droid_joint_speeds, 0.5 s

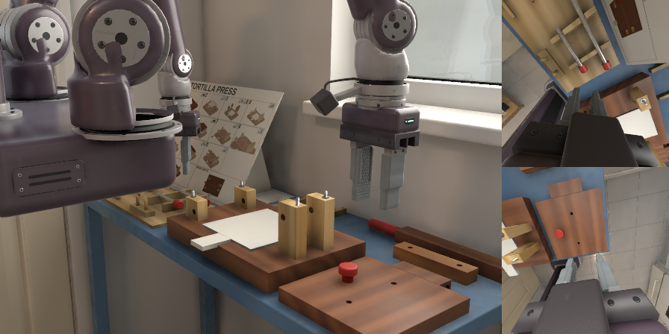R joints 25 20 20 116 0 24 -26, 352 -326 189, -1 1 -100, 1 -100 -1, 40. L joints 9 19 42 108 5 12 35, 354 230 118, 0 -2 -100, 75 -66 1, 23. Torso joints 758. Base. Camera -213 -820 409, 57 79 -24, 81 -59 -1

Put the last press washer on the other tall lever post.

[0.00, 0.00, 0.00, 0.00, 0.00, 0.00, 0.00, 0.58, 0.88, 0.24, -0.05, -0.26, -0.08, 0.08, -0.20, 0.76, 0.000, 0.000, 0.000, 0.000]
